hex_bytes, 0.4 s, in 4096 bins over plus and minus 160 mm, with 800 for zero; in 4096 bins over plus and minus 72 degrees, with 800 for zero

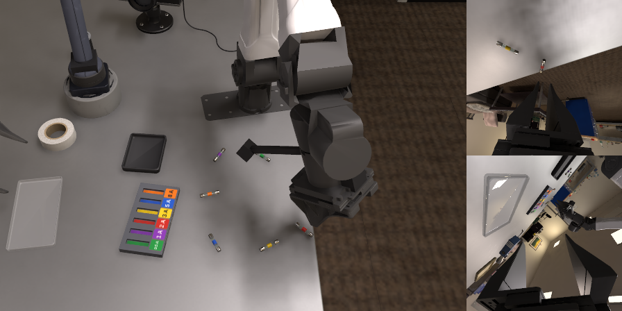R -324 563 437, 94 25 -24, 35 -57 74, 75. L 130 620 388, 31 90 -31, 67 3 75, 19. Camera 1513, 1 78 63, 100 -1 0

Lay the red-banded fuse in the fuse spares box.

80080080080080080000080C7F3822800802804BFA
